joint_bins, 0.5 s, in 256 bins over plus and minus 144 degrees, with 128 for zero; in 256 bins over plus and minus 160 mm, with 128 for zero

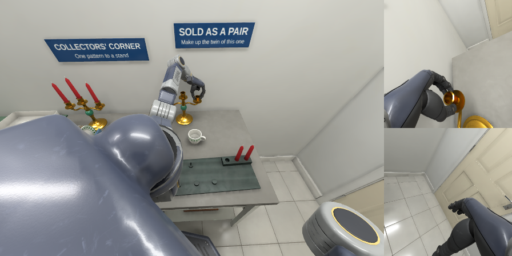R joints -26 72 86 123 -39 -103 -86, 398 -338 192, 0 0 -100, 100 0 0, 96, tips 15 -12 123, 21 106 124, 4 106 125, -13 107 122, -28 104 102. L joints 60 74 -23 29 54 -82 -61, 520 642 184, 0 0 -100, -98 20 0, 24, tips 15 -26 125, 24 -65 126, 6 -65 125, -10 -42 56, -22 -42 51. Torso joints 622. Base. Head 55 46. Camera 80 69 664, 39 57 -72, 82 -57 0

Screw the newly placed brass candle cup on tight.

128 128 128 128 128 128 128 255 128 128 128 128 128 128 128 128 128 128 128 128 128 128 128 130 117 121 153 104 133 182 85 128 131 128 128 125 128 128 126 128 128 128 128 128 128 128 127 128 128 128 128 128
